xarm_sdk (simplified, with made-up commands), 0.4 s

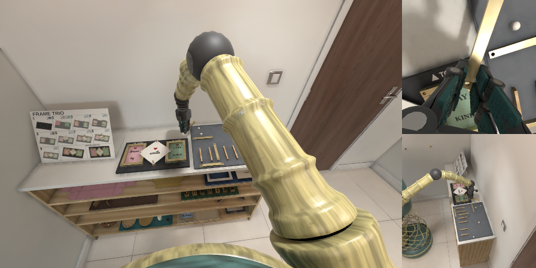R 914 -25 105, 0 0 -100, -60 -80 1, 15. Base. Head -9 40. Camera 134 -13 721, 75 -11 -65, -15 -99 0
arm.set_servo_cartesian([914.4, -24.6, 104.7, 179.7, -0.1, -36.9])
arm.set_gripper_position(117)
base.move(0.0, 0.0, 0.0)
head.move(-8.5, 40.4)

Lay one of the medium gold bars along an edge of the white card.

arm.set_servo_cartesian([892.8, 0.2, 105.8, 179.6, 0.4, -19.4])
arm.set_gripper_position(0)
head.move(-8.4, 40.4)
